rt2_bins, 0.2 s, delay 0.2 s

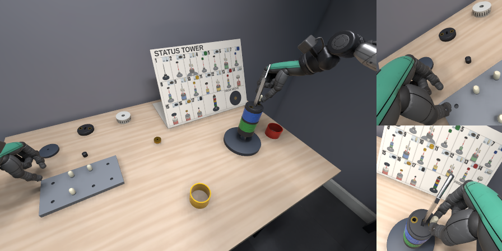R 553 -397 961, -4 29 -96, 99 14 0, 1, tips 16 36 124, 16 58 125, 7 45 63, -10 43 56, -22 41 51. L 531 265 826, 1 -29 -96, -100 -2 0, 13, tips 15 -27 125, 15 -66 126, 6 -44 74, -10 -40 66, -21 -39 60. Base. Head -16 32. Camera 163 -25 1255, 70 -24 -67, -28 -96 5

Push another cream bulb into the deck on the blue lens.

0 128 128 126 128 128 128 253 128 128 128 128 129 128 128 128 128 128 128 128 128 128 129 128 128 128 128 128 128 220 128 128 128 128 128 128 128 128 128 128 128 128 128 128 128 128 128 128 128 128
